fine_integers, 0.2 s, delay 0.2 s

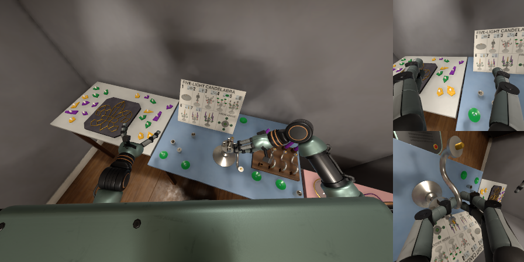R 355 -193 1029, 7 62 -78, 1 79 62, 3, tips 0 -10 144, 12 10 146, -12 9 147. L 451 243 1062, 97 -8 -25, -12 -98 -17, 126, tips 0 75 145, 12 -74 147, -12 -74 147. Base. Camera 120 -3 1567, 54 -1 -84, -2 -100 0
35525,-19265,102887,474,29108,10087,290,0,-1040,14448,1151,997,14615,-1152,924,14687,45063,24258,106217,-24189,3130,-18893,12610,0,7510,14546,1151,-7406,14654,-1152,-7406,14654,0,0,0

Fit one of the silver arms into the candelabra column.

39096,-18655,100329,2046,29372,10200,0,0,1116,13258,1152,-761,13749,-1151,-976,13822,45178,24359,106136,-24195,3133,-18890,12610,0,7516,14543,1152,-7410,14652,-1152,-7410,14652,0,19,-2
